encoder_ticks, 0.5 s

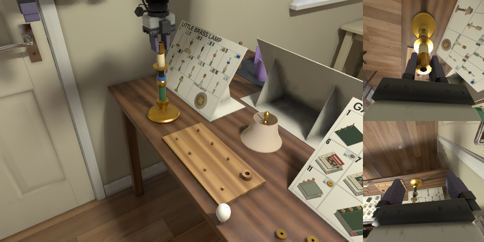R joints 50 19 -36 68 39 -104 24, 633 -225 408, 0 0 -100, 0 -100 0, 94. L joints 78 -7 -130 103 66 -57 -147, 284 -78 284, 0 0 -100, -100 -4 0, 29. Torso joints 642. Base. Camera 688 705 615, -43 -68 -59, -85 53 0
2613,2261,1643,2827,2493,867,2320,94,2936,1971,574,3219,2804,1400,378,29,642,0,0,2048

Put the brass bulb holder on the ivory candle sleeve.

2613,2261,1643,2827,2493,867,2321,94,2939,1969,569,3218,2806,1406,348,44,642,0,0,2048
